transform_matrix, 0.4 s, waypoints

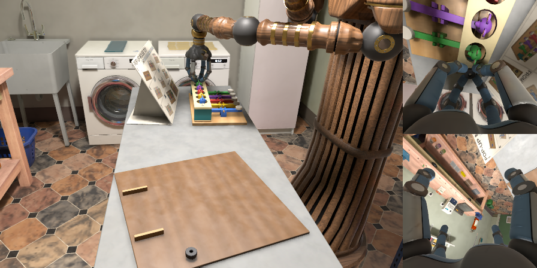R 774 -207 614, 57 3 -82, -1 100 3, 195, tips 0 -110 179, 109 0 179, 0 109 179, -109 0 179. L 504 -464 105, 0 0 -100, 65 76 0, 22, tips 0 21 178, 21 0 177, -1 -21 178, -22 1 178. Base. Camera 897 1077 611, -23 -85 -46, -97 25 3
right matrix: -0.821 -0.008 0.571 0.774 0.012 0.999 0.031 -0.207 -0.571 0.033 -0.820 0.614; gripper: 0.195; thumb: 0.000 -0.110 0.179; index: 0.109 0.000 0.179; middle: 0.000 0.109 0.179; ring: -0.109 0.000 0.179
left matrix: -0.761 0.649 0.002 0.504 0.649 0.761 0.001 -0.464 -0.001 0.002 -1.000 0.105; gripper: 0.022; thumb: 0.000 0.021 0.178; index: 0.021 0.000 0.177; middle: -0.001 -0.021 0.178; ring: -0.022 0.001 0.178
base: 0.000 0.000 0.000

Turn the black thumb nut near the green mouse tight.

right matrix: -0.821 -0.008 0.572 0.773 0.011 0.999 0.030 -0.207 -0.571 0.031 -0.820 0.614
left matrix: -0.588 0.809 0.001 0.504 0.809 0.588 -0.001 -0.463 -0.001 0.001 -1.000 0.102; gripper: 0.007; thumb: 0.000 0.003 0.168; index: -0.003 0.000 0.163; middle: 0.001 0.005 0.162; ring: 0.006 -0.001 0.162
